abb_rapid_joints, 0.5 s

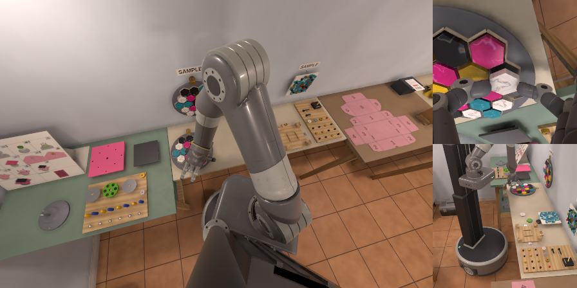R joints -51 40 11 133 -29 -6 -91, 224 398 41, -4 27 -96, -100 -5 3, 36, tips 0 -31 158, 30 111 168, 0 28 160, -30 113 167. Torso joints 830. Base. Head 19 64. Camera -1 176 877, 41 14 -90, 32 -95 0
MoveAbsJ [-50.5,39.8,11.4,133.1,-29.3,-6.3,-91.3], vmax, fine, tool0;
g_MoveTo 35.7;
Set_thumb [0.0,-31.4,157.9];
Set_index [30.3,110.8,168.0];
Set_middle [0.0,27.6,160.0];
Set_ring [-30.3,113.2,166.6];
Set_torso [829.7];
Set_base [0.0,0.0,0.0];
Set_head [18.7,64.2];

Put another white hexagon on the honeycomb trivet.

MoveAbsJ [-52.1,41.7,9.8,132.6,-28.8,-8.2,-91.3], vmax, fine, tool0;
g_MoveTo 20.8;
Set_thumb [0.0,-29.6,157.0];
Set_index [30.3,111.4,167.2];
Set_middle [0.0,24.1,158.9];
Set_ring [-30.3,116.7,163.7];
Set_head [18.6,64.2];
